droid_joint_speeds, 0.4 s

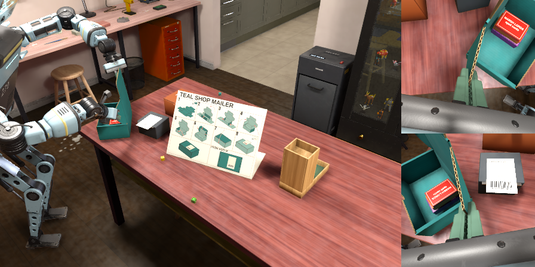R joints 87 48 -67 92 93 -47 -36, 610 -173 152, 37 65 -67, 90 -42 8, 2. L joints 129 35 -119 88 109 -42 -23, 611 143 170, 25 -40 -88, -91 -40 -8, 2. Torso joints 417. Base. Camera 869 -1564 1006, 7 81 -58, 99 -12 -3

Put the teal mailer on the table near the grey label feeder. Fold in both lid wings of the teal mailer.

[-0.21, 0.14, -0.09, 0.65, -1.56, 0.29, 1.86, 0.97, 0.20, -0.03, -0.32, 0.56, -1.23, 0.35, 1.98, 0.97, 0.008, 0.000, 0.000, 0.000]
